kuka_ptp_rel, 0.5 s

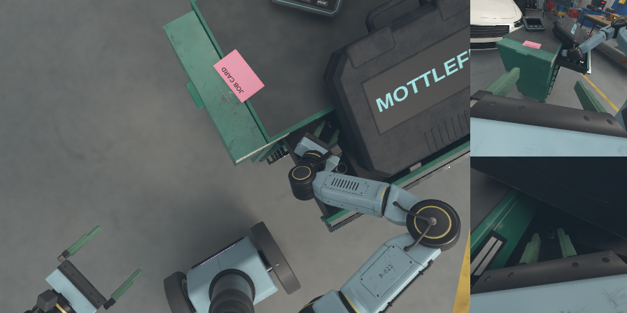R joints -41 107 11 125 -153 86 127, 386 -548 926, 40 -75 -52, -88 -47 0, 36. L joints 59 30 -22 125 -92 77 -2, 388 42 1192, 24 -90 -35, -97 -23 -7, 110. Torso joints 246. Camera 384 -237 1951, 7 -4 -100, -51 -86 0

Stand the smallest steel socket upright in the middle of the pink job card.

R: PTP_REL {A1 -5.49, A2 0.99, A3 0.96, A4 -4.85, A5 -2.26, A6 -4.21, A7 2.43}
L: PTP_REL {A1 -0.03, A2 0.03, A3 0.03, A4 -0.05, A5 0.03, A6 -0.01, A7 -0.07}
